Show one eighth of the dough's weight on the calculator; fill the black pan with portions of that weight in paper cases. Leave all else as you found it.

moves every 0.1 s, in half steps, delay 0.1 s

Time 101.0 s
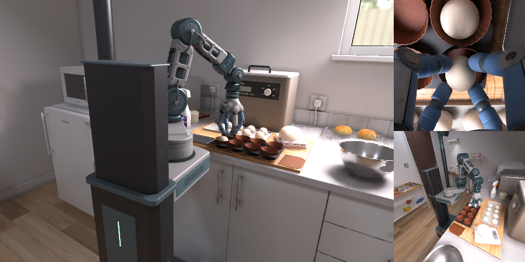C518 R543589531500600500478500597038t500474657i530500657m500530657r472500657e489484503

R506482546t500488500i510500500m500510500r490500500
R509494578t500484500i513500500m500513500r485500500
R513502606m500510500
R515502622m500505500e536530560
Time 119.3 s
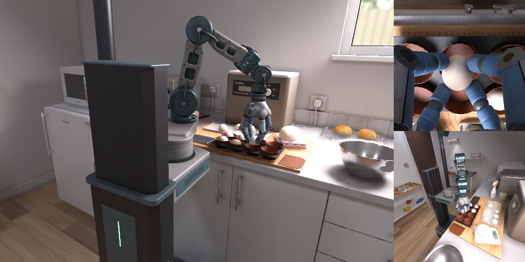C518 R563588495500600500478500597036t500470657i527500657m500525657r471500657e503483495

R500520500m498496499
R500514500m498496499
Rm498496499
R500502500m498496499
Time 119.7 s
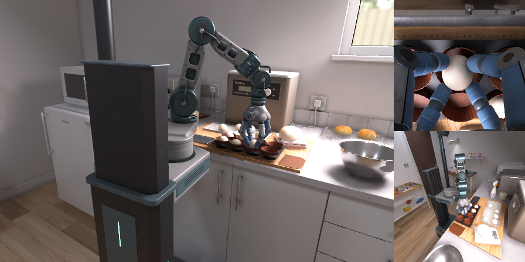C518 R563591495500600500478500597036t500470657i527500657m500525657r471500657e504484495

Rm498496499
Rm498496498
R500500500m498496498
Ri497500499m499497499r502500499
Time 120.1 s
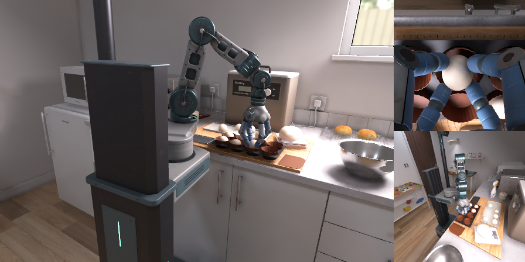C518 R563591495500600500478500597036t500470657i527500657m500525657r471500657e504484495

R500498500t500501500i499500500m500499500r501500500
R500494500t500499500i501500500m500501500r499500500
R501484504t500496500i503500500m500503500r497500500
R503478514t500494500i505500500m500505500r495500500
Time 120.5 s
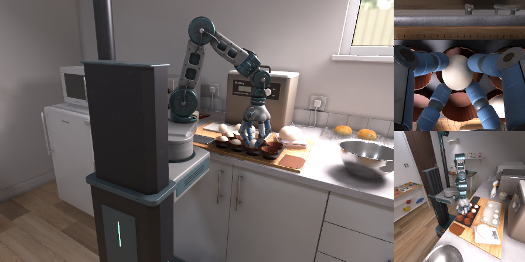C518 R563589496500600500478500597039t500468657i528500658m500526657r470500657e504484495

R506482538t500487500i516500500m500517500r486500500
R512492565t500490500i514500500r488500500
R518500590t500494500e516514527
R522502608e522518536
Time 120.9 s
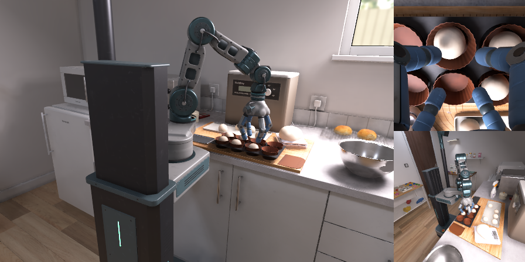C518 R566587508500600500478500597066t500457657i542500658m500542657r458500657e505485499

R522502616
R524502616
R524502616
R522500616
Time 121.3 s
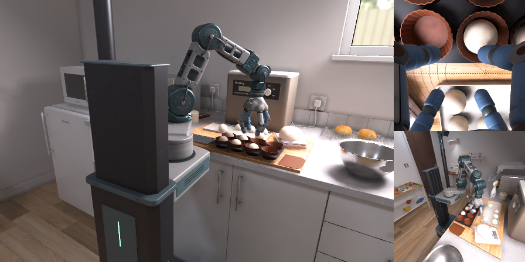C518 R570587532500600499478501598067t500456657i544500658m500543657r457500657e511489508

R522502616
R524502616
R523502612
R520500600
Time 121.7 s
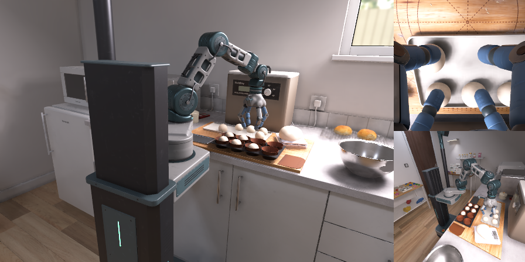C518 R575588556500600499478501598068t500456657i544500658m500543657r457500657e519496519

R515500577
R511500551
R506500525
hold
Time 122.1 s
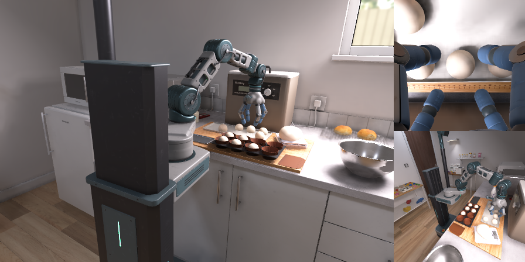C518 R577588568500600499478501597068t500456657i544500658m500543657r457500657e524501525

hold
hold
R500514500t500505500i494500500m500495500r504500501
R500530500
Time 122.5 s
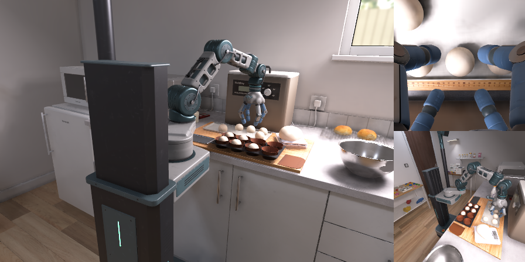C518 R577589568500600500478500597066t500458657i543500658m500542657r457500657e524501525

R500538500t500505500i494500500m500495500r504500500
R500534500t500505500i494500500m500495500r505500500
R500526500t500505500i494500500m500495500r506500500
R500516500t500505500i494500500m500495500
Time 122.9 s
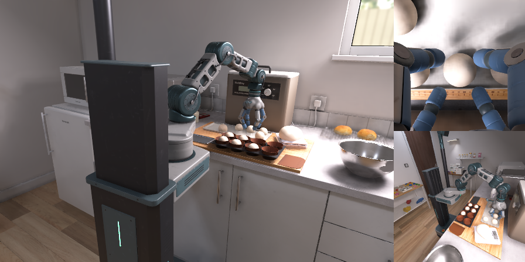C518 R577596568500600500478500597052t500465657i535500658m500536657r463500658e525503526

R500508500t500505500i494500500m500495500r505500500
Rt500505500i494500500m500495500r505500500e494506501
Rt500505500i494500500m500495500r505500500
Rt500505500i494500500m500495500r505500500
